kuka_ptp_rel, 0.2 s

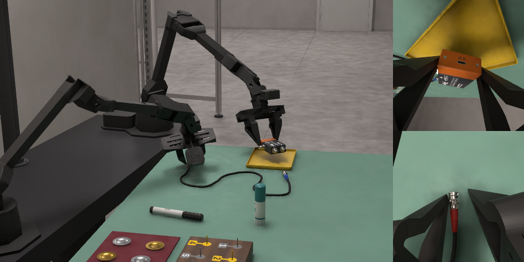R joints 57 48 57 28 54 103, 335 103 14, -12 52 -84, 87 47 17, 29. L joints 21 21 98 25 33 -44, 531 237 48, 37 -39 -84, 74 68 1, 50. Camera 970 -1599 628, -33 90 -28, 94 34 -2

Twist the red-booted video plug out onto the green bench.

R: PTP_REL {A1 -0.11, A2 -1.74, A3 2.50, A4 -0.14, A5 0.93, A6 -0.18}
R: GRIP(29.2)
L: PTP_REL {A1 0.00, A2 0.02, A3 0.01, A4 0.00, A5 -0.10, A6 -0.01}
L: GRIP(44.9)
